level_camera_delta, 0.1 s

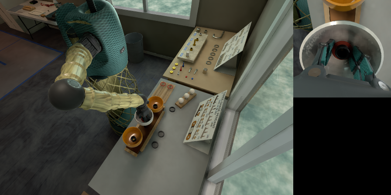R -112 982 546, 0 100 0, 70 0 -72, 54. Base. Camera 1144, -8 80 60, 100 10 0

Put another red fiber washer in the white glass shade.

R500499500500500500510 B500500500
